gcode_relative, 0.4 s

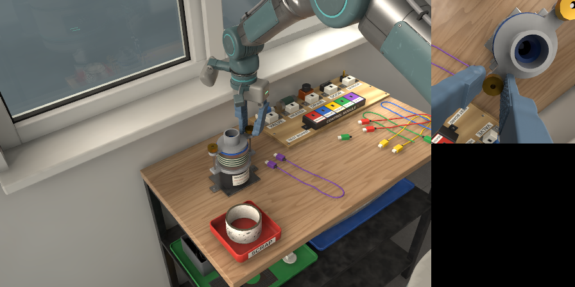R 722 -76 148, 0 1 -100, 91 41 1, 25. Camera 25 460 783, 67 -42 -61, -58 -81 -8

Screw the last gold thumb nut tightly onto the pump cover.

G91 G1 X-1.0 Y-10.2 Z-0.1 A-0.1 B0.0 C-50.0 S0.0
